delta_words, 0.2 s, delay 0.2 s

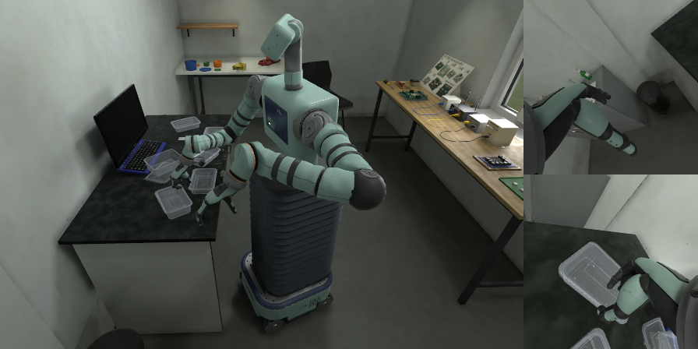R -346 794 1029, 9 100 0, -86 8 -50, 18, tips 6 10 102, 16 46 92, 5 37 56. L -123 578 622, 0 100 1, 91 0 41, 81, tips 13 10 103, 18 -89 104, 3 -90 105. Base. Camera 881, 0 57 82, 100 0 0

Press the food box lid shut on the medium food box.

R left 1 up 10 near 2 tipaway 8 ccw 3 tipright 7 open 1t499499500i500499500m500500500 L right 0t500500500i500500500m500500500 B500500500
